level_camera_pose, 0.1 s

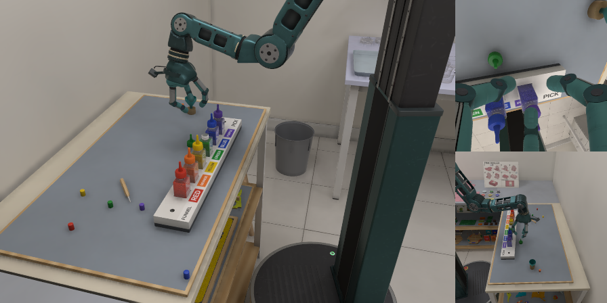R -113 565 1169, 25 95 21, 70 -32 63, 44, tips 0 -30 152, 26 15 153, -26 15 152. Base. Camera 706, 0 54 84, 100 1 0
R472641542525595521570468563044t500500500i500500500m500500500 B500500500

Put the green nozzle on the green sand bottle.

R466643540518596523538472588044t500499500m501500500
